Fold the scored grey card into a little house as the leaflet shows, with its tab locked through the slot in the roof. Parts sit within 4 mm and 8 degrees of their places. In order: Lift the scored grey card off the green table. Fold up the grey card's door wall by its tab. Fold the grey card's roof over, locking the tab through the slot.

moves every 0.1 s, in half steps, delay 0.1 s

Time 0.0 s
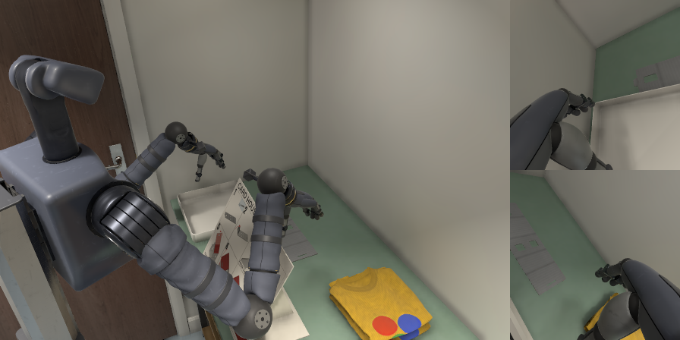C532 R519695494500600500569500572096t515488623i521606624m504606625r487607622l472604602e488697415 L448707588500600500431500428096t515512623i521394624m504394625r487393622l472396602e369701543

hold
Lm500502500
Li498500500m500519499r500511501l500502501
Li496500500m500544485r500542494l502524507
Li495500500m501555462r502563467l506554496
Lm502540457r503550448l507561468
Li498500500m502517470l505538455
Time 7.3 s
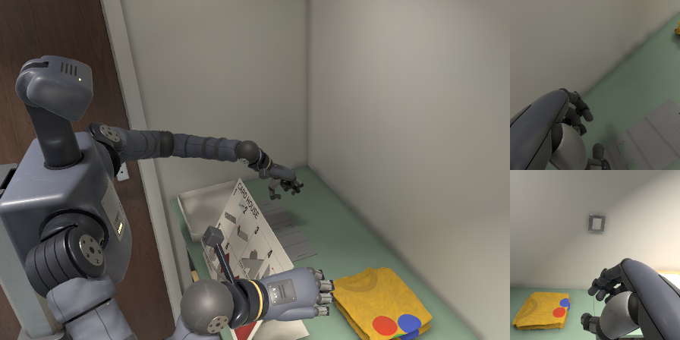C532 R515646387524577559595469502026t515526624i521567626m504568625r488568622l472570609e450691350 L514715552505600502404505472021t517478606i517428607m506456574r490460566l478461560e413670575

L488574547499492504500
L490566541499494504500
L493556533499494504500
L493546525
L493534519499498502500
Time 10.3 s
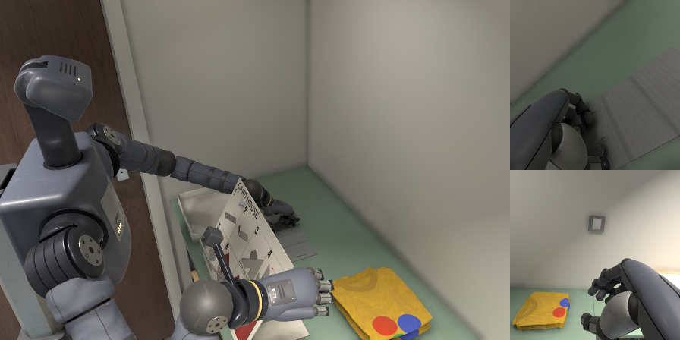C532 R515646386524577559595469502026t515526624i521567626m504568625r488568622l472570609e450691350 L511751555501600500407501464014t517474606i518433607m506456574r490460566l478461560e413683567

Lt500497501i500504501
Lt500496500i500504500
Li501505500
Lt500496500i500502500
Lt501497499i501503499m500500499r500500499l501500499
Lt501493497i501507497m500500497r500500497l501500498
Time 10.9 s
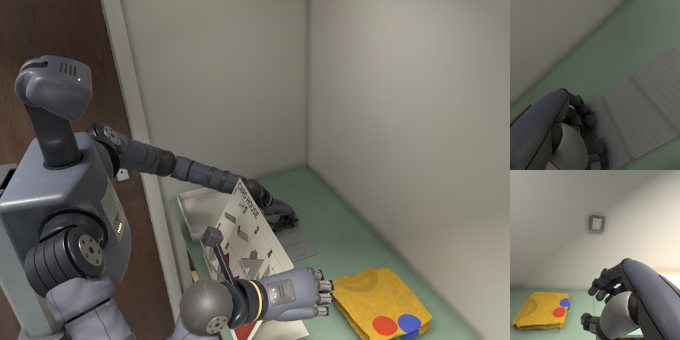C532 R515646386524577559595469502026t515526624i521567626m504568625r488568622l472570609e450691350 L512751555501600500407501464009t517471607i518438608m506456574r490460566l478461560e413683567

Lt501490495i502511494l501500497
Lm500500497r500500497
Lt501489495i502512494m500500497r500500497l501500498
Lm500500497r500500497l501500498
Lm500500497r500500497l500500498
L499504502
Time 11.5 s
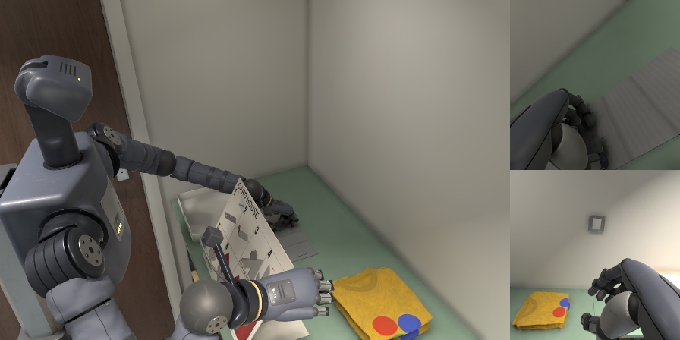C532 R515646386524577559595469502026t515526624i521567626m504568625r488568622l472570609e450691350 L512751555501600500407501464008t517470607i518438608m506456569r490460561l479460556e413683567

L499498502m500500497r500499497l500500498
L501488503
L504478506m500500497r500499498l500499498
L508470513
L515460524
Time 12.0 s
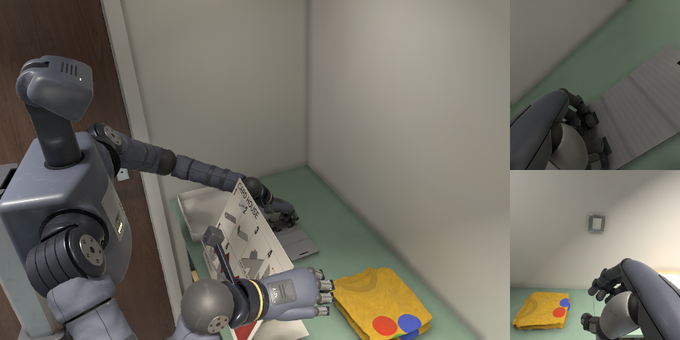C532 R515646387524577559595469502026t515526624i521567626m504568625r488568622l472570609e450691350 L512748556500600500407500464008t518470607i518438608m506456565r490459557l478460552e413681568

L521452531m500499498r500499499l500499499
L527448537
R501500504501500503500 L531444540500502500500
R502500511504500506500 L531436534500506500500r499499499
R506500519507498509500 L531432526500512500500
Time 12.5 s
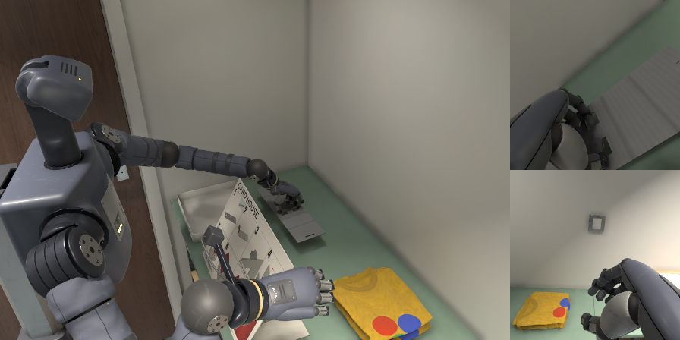C532 R515646387524577559595470502026t515526624i521567626m504568625r488568622l472570609e450691350 L518736564501600500406501465009t518470607i518438608m506455562r490458556l478459551e416676570

R510502531512498515500 L534424512500520500500
R514504545518498521500 L534418499498526499500
R519502555521498526500 L534414488498530499500
R520502560521498531500e525482502 L531412483497534501500
R519504562521500531500e523482502 L529414478497536501500
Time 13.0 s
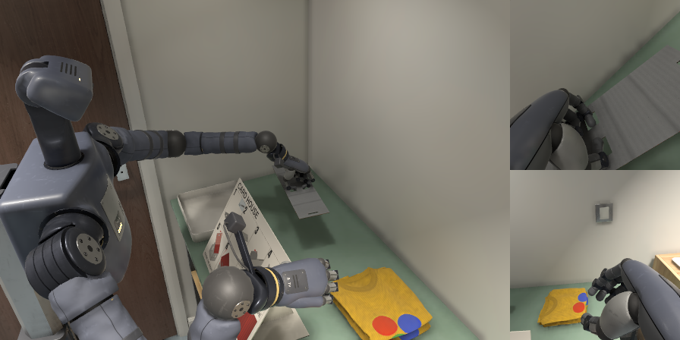C532 R518647399508570571599489500026t515526624i521567626m504568625r488568622l472570609e457688353 L528712566500600499401500487009t518470607i518438608m506455562r490458556l478459551e425666572

R517506561519502530500e528490522 L526416473498534499500
R516504563519502532500 L521420469498534499500
R518504565519502532500 L517424468498534499500
R519506568517502531500e529486521 L514430467498532499500
R518506565516502533500e526482515 L511430463498530499500
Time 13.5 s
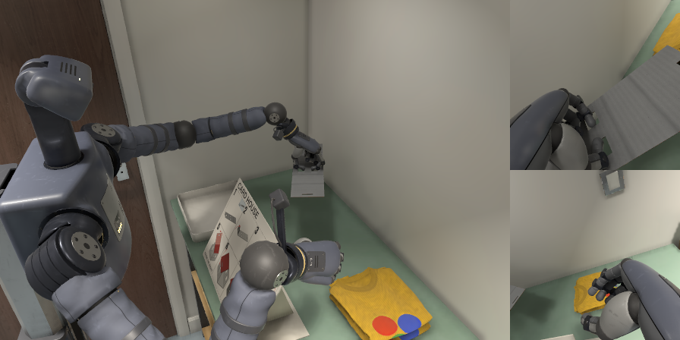C532 R522647416491557581599516500026t515526624i521567626m504568625r488568622l472570609e464686360 L534692559500600497402500517009t518470607i518438608m506455562r490458556l478459551e433659570

R517506561514504534500 L506432458498530499500
R516504565514504534500 L503436454498530499500
R517504567512504534500 L499444455499530502500
R517506567509506535500 L496448452497528501500
R515506567509506535500 L492452449498528499500e518478489
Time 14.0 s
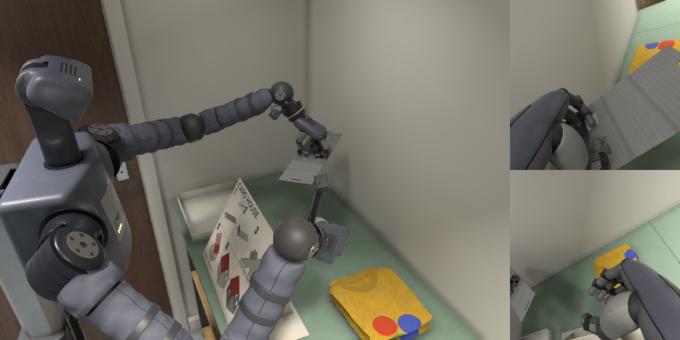C532 R526648434477541588588547501026t515526624i521567626m504568625r488568622l472570609e472682369 L535674547499600496411501545009t518470607i518438608m506455562r490458556l478459551e441652566

R516506565507506534500e524480529 L487454445498526499500e516478491
R514506564505506535500e525476526 L482456443498524499500
R514506562505508535500 L479462440498524499500
R514506564504506537500 L477468437497524501500
R516504565502506537500 L474470436497522501500
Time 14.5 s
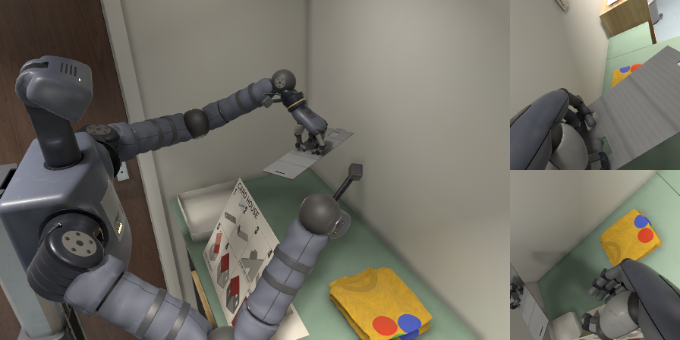C532 R530650453471526592567574500026t515526624i521567626m504568625r488568622l472570609e479678380 L532661531499600495425502566009t518470607i518438608m506455562r490458556l478459551e446648564

R514506564500506536500 L470474434497522501500
R512506563498506535500e520470541 L466478433498520499500
R511504559496506535500e521460524 L464482433498518499500t499488493r500499500
R511504555497506533500e520456515 L463486434497518501500
R509504548496506528500e518458515 L468490440499516502500
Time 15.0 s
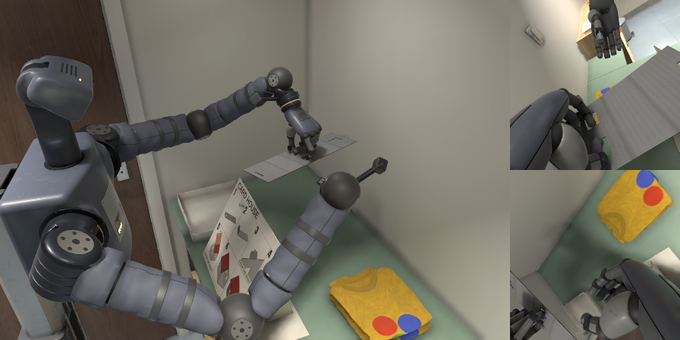C532 R534651470469515594537593497026t515526624i521567626m504568625r488568622l472570609e485669393 L523655513498600494439503579009t518470607i518438608m506455562r490457556l478459551e449648561

R509504541496506524500e516464516 L471494450499512502500
R508502532497504520500e512470515 L474496459498508499500
R506502525499502516500e510474514 L480496467498506499500
R503500522497502514500e506478513 L483498471500506500500
R502500520498502512500e506482515 L484500473499506502500
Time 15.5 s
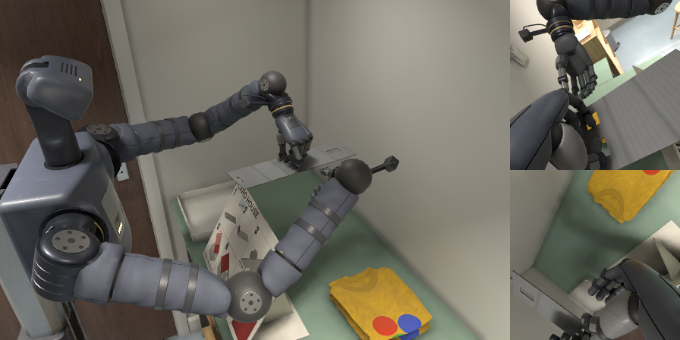C532 R536652481469511595515599494026t515526624i521567626m504568625r488568622l472570609e489660397 L515653500497600493448504585009t516470607i518438608m506455562r490457556l478459551e450649559

R502502511e504490508 L491500484
R501500503
hold
hold
hold
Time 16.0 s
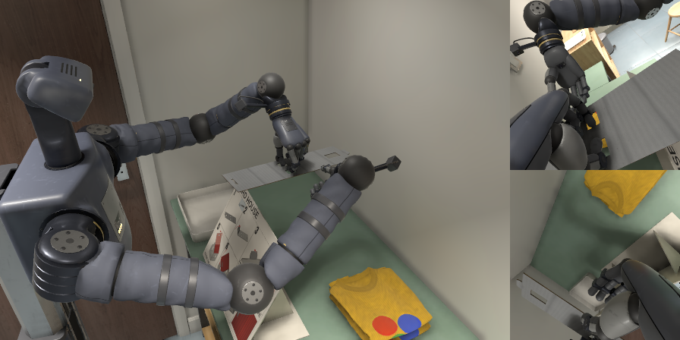C532 R537652484470510595509599493026t515526624i521567626m504568625r488568622l472570609e490657398 L513653497496600493450504587009t516470607i518438608m506455562r490457556l478459551e451649558

hold
R492502523499504497500e501496498
R482504545499508497500e499498502
R481504548499506497500 Lt502489493i502512494
R485506543 L497500501
R488504540
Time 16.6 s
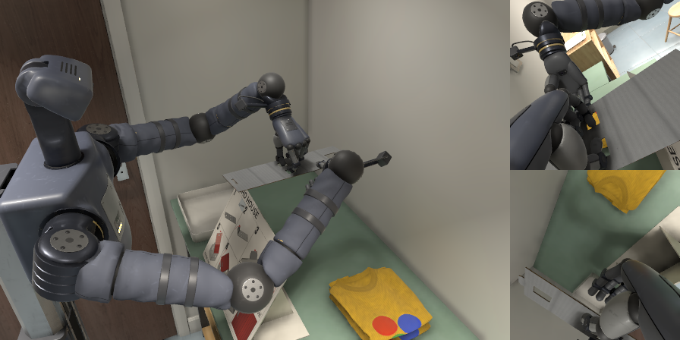C532 R534652491473511596511599491026t515526624i521567626m504568625r488568622l472570609e490657400 L513653496496600493450504587009t516470607i518438608m506455562r490457556l478459551e451649558

R490504535
R493502521
R498500506
hold
Rt500504500i500495500m500496500r500495500l500496500
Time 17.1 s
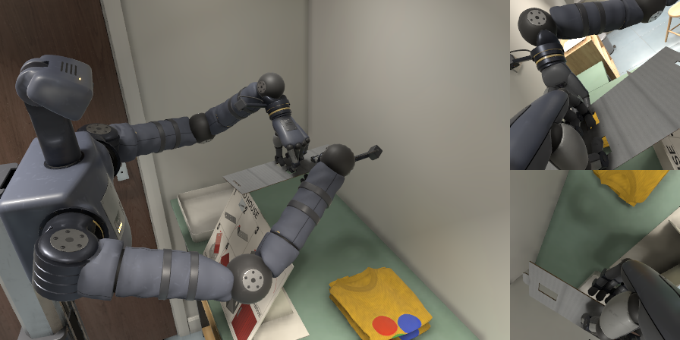C532 R532653499474511596511599491026t515526624i521567626m504568625r488568622l472570609e489657404 L513653497496600493450504587008t518470607i518438609m506455562r490457556l478459551e451649558

Rt500505500m500495500l500495500
Rt500505500i500494500m500495500r500494500l500494500
Rt500504500i500494500m500495500r500494500l500494500
Rt500504500i500494500m500495500r500494500l500494500
Rt500504500i500494500m500494500r500494500l500494500
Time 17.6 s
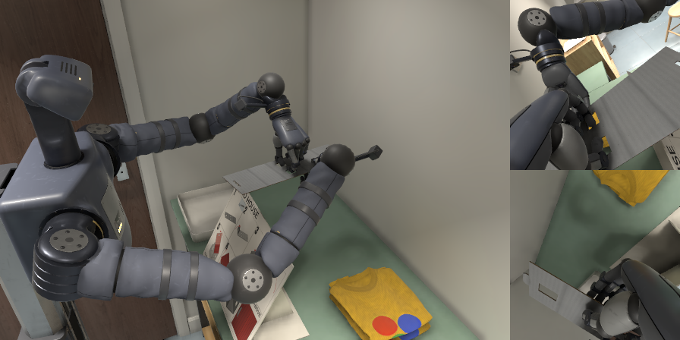C532 R532653499473511596511599491013t515532624i521560626m504561626r488560622l472562609e489657404 L513653497496600493450504587008t518470607i518438609m506455562r490457556l478459551e451649558

Rt500504500i500494500m500494500r500494500l500494500
Rt500505500i500494500m500494500r500494500l501494500
Rt500505500m500494500
Rt500505500i500497499
Rt500508497i499493497m500498498r500495500l500495500 Lt499489494
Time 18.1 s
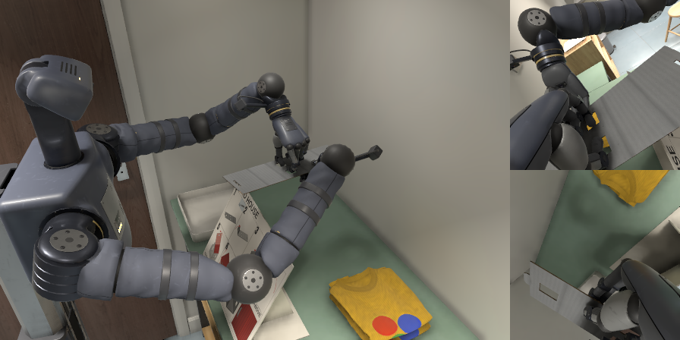C532 R532653499473511596511599491000t515537625i521553626m504551626r487551622l473553610e489657404 L513653497496600493450504587008t518470607i518438609m506455562r490457556l478459551e451649558

Rt502522490i499486494m500496496
Rt504533482i498479490m501492495
Rt505535480i498477489m501492495r501494497
Rm501491496r502493496
Rt504533481i497476488
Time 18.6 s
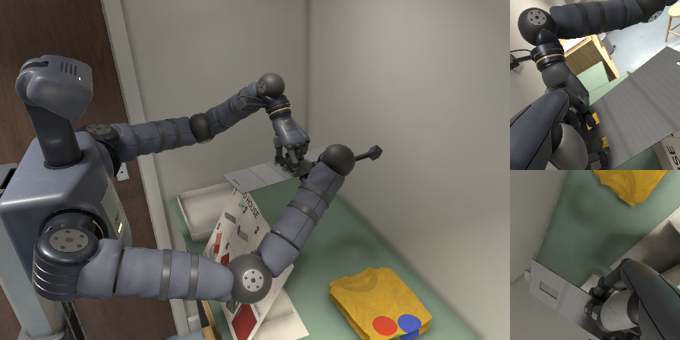C532 R532653499473511596511599491000t516541623i521552626m505551624r487548622l473549610e489657404 L513653497496600493450504587008t517470607i518438609m506455562r490457556l478459551e451649558

hold
Rr501495497
Lt500490495i503513492
Lt499492496i502510494
Lt500497499i501504499
Lt500501500i500499500
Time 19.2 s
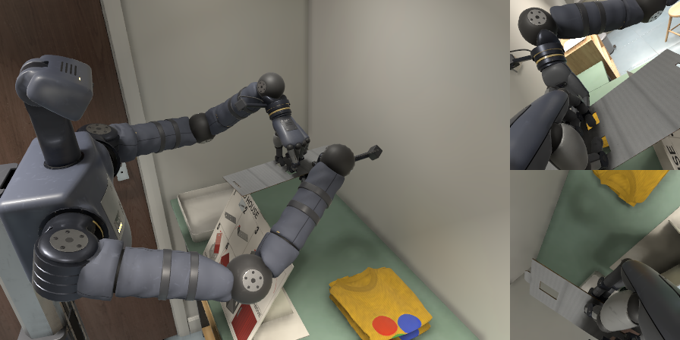C532 R532653499474511596511599491000t516540623i522552626m505550625r488547622l473549610e489657404 L513653497496600493450504587008t518470607i518438609m506455562r490457556l478459551e451649558

Lt500503500i500498500
Lt500504501i499496499
Lt500505500i499495499
Lt499505500i499494499m500501505r500502503l500501501
Lm500501506r500501503l501502506
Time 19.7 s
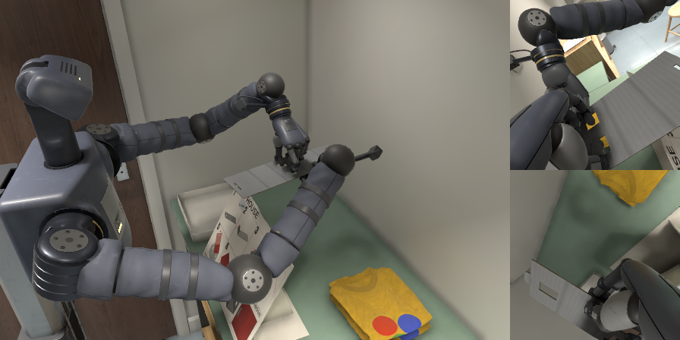C532 R532653498474511596511599491000t516541623i522552626m505550625r488547622l473549610e489657404 L513653496496600493450504587014t517473607i517434608m506455562r490457556l478459551e451649558

Lt500503500i500499500m500499507r500502507l500501504
Lt500502500m500500506r500500504
L500498500m500500505r500500504l500500502
L502488501m500501504r500500502
R496500499 L503480503t499505499i499495499r500500502
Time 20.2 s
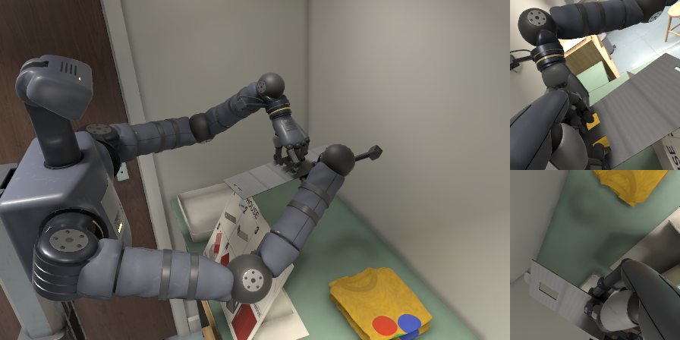C532 R532653499474511596511599491000t516541623i522552626m505550625r488547622l473549610e489657404 L513653497496600493450504587020t517478607i517431608m506456572r490459563l478460556e451649558

R492502497501496498500 L512480508501496498500t499503500r500500502l501500502
R487504495501492498500i496475487m499493496 L521484514501492496500
R479506495501486498500 L533496526499488496500i500498500r500501501
R473508493499482496500 L542504538500484494500r500501501l500501501
R467508493500478494500 L546508550500480494500
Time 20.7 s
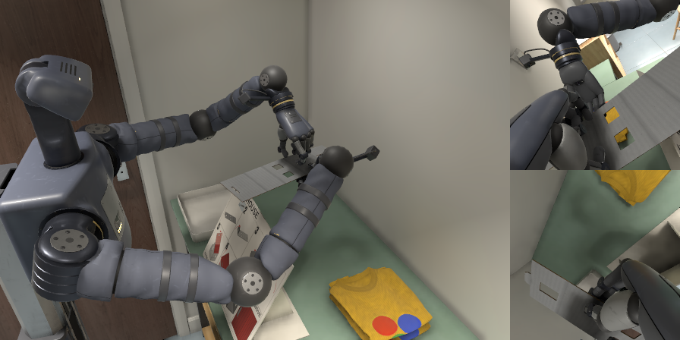C532 R529654498468511594513599492000t516541623i522552626m504550624r488547621l473549610e489658404 L518649500498600493446505584025t516481607i516426607m506457574r490459566l479460559e452646558

R465508492500476494500 L544508556503480492500
R465510492499478496500 L537508559503480492500
R467508493501478496500e502500488 L530506561500482494500
R473506493501482496500e503496484 L523504557500484494500
R479504495501486496500e504494489 L516502546501488496500
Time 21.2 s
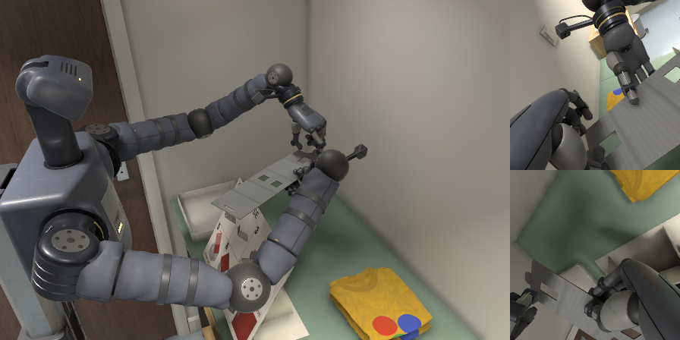C532 R519657495450513585519598496000t516541623i522552626m503550624r488547621l473549610e489660402 L530651516505600494432508573025t516481607i516425607m506457574r490460566l478461560e449646560

L506502525501494498500
R496500499 L501500509501498498500
hold
Rt502533482m501494497
hold
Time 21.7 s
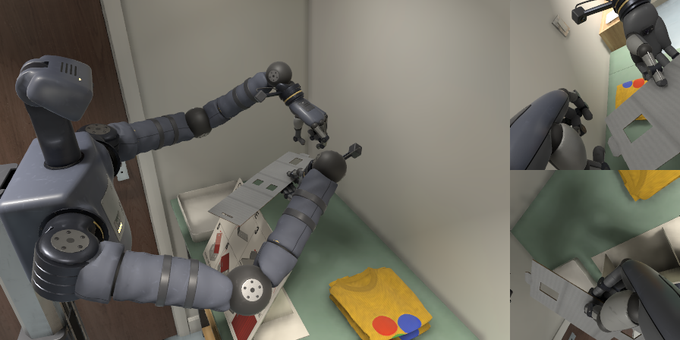C532 R516657494445514582521598498000t516540623i522552626m503550624r488547621l473549610e489660400 L532651522508600495428509569025t516481607i516425607m506457574r490460566l478461560e448646562

hold
L492514504502492507500
L487526508506486515500
L486530510505486517500
L489526507502490511500
L494524504502494507500
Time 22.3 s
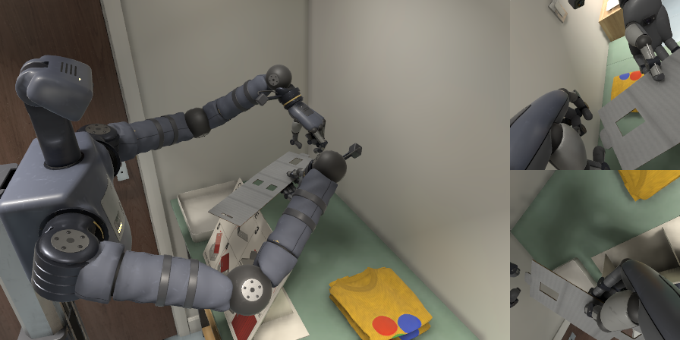C532 R516657495445514582521598498000t516540623i522552626m503550624r488547621l473549610e489660400 L529656524500600498422501563025t516481607i516425607m506457574r490460566l478461560e447647563

L497518501e494500506
R500500500500498500500 L500510500e496496505
Le497502501
hold
hold
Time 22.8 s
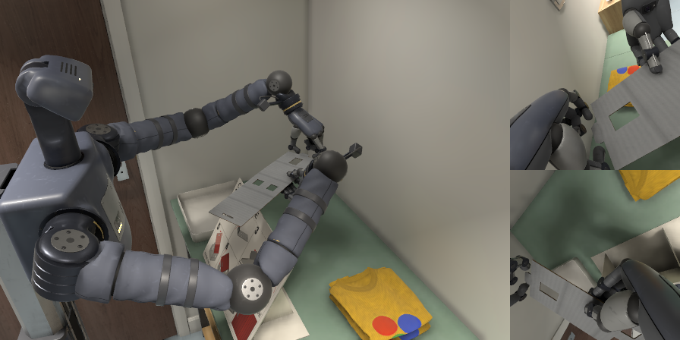C532 R516657495444514582521598498000t516540623i522552626m503550624r488547621l473549610e489660400 L529660524497600499420498561025t516481607i516425607m506457574r490460566l478461560e446647564

Lt501496500i500504500
Lt501495500i500505500
hold
Rt502533482i497474486 Li500505500
Li500505501
